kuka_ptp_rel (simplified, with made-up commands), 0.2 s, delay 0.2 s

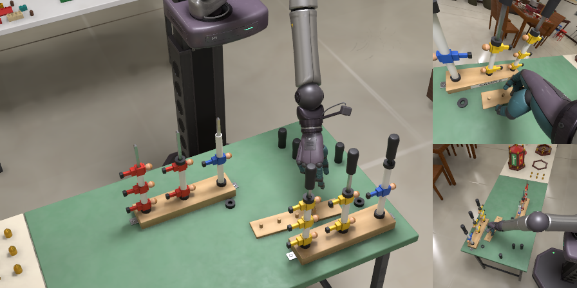R joints -28 67 -29 84 27 0 44, 694 59 113, 19 23 -95, 74 -67 -1, 26, tips 15 18 124, 15 75 126, 6 43 74, -10 41 66, -21 39 60. Torso joints 804. Base. Camera 1781 -709 1464, -68 28 -68, 41 91 -4

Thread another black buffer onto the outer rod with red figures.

PTP_REL {A1 -2.79, A2 6.64, A3 -5.97, A4 -7.22, A5 1.68, A6 5.93, A7 8.36}
GRIP(26.5)
